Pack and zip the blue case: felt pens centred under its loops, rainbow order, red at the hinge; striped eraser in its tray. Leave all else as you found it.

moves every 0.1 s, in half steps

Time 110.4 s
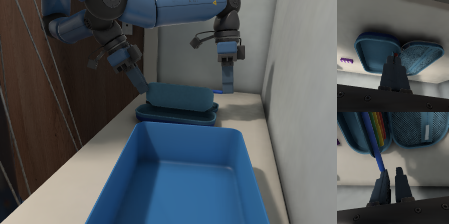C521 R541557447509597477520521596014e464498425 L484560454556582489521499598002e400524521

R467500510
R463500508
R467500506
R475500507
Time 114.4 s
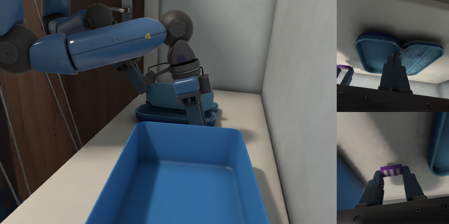C521 R519567408529596495513501599037e424524399 L484560454556582489521499598002e400524521

R482474536497452508500
R479484542499440510500
R477490542501434508500
R479492540501434506500
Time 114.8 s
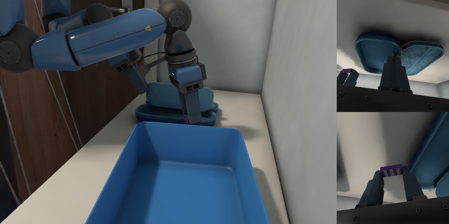C521 R515564417523597506467502594037e424524400 L484560454556582489521499598002e400524521

R477492540502432504500
R480490538504432502500
R480492538506432501500
R479492540506434499500
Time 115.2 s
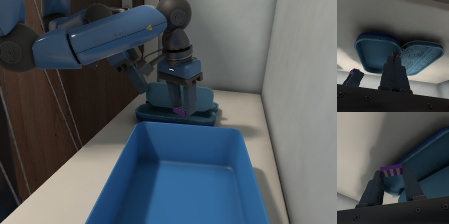C521 R510562425515597519424499565037e425524400 L484560454556582489521499598002e400524521

R479494540506436497500
R478496538507438495500
R480508534507446495500
R485524526504460496500
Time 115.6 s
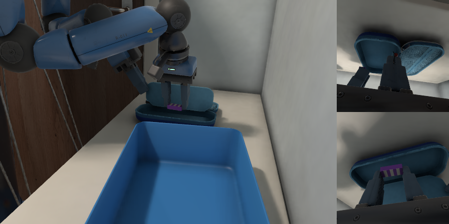C521 R506562433508596528405500530037e425524401 L484560454556582489521499598002e400524521

R492544515502480496500
R498556504502494498500
R500548500
R500532498
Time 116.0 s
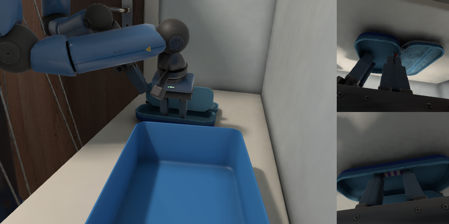C521 R505573435507595530402500520037e423524400 L484560454556582489521499598002e400524521

R500516498
hold
hold
R500500500500500500515 L500498500500500500540
L500498500500500500540
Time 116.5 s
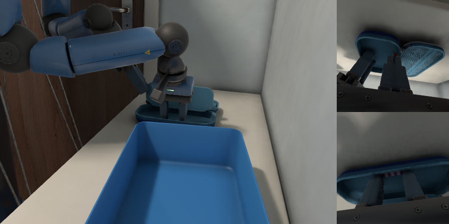C521 R505574435507595530402501521037e423524400 L484560453556582488522499598002e400524521

L500498500500500500540
L500498500500500500540
L500500500500500500531
hold
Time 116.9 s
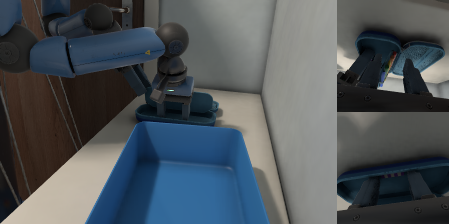C521 R505575435507595530402501521052e423524400 L484560453556582488522499598042e400524521

hold
hold
R500490500
R500470500
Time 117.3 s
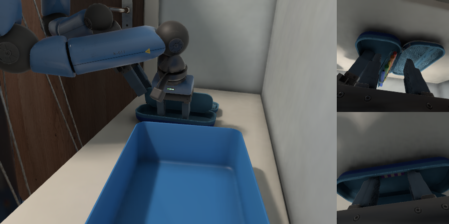C521 R505573435507595530402501521052e423524400 L485560453556582488522499598044e400524521

R496450498500504500500
R493434491498510500500
R486440480496524502468
R478462465494542501500
